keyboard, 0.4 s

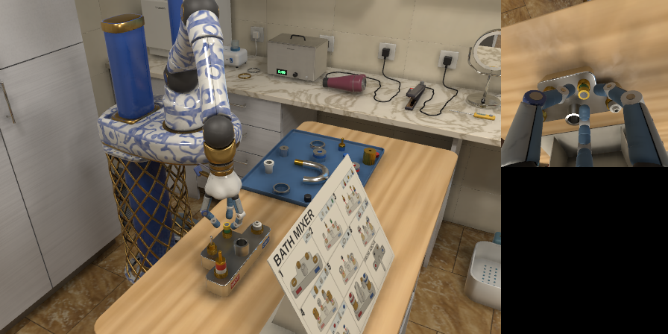R -73 721 933, 3 100 -1, 95 -3 31, 34, tips 0 -25 147, 22 12 147, -21 12 146. Base. Camera 810, -1 52 86, 100 2 0

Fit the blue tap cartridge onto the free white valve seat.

> d45 r26 w60
